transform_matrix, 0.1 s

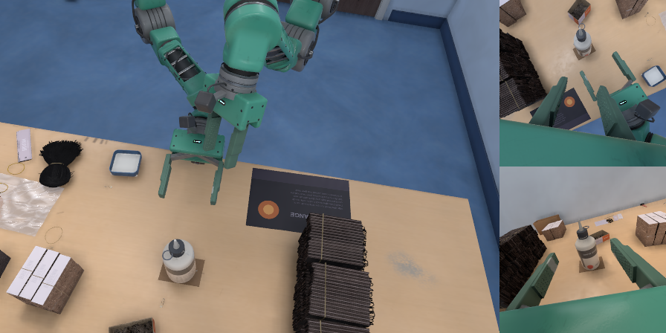R 571 64 143, 98 9 -16, 10 -100 0, 95. L 538 119 254, 42 -9 -91, -59 -78 -19, 52. Base. Camera 916 210 795, -57 -5 -82, -20 98 8
right matrix: 0.158 0.095 0.983 0.571 0.014 -0.995 0.094 0.064 0.987 -0.001 -0.159 0.143; gripper: 0.095
left matrix: 0.691 -0.591 0.415 0.538 -0.615 -0.783 -0.092 0.119 0.380 -0.191 -0.905 0.254; gripper: 0.052
base: 0.000 0.000 0.000

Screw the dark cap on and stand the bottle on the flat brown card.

right matrix: 0.154 0.093 0.984 0.569 0.012 -0.996 0.092 0.064 0.988 -0.002 -0.155 0.146
left matrix: 0.691 -0.591 0.416 0.538 -0.615 -0.783 -0.092 0.119 0.380 -0.192 -0.905 0.254
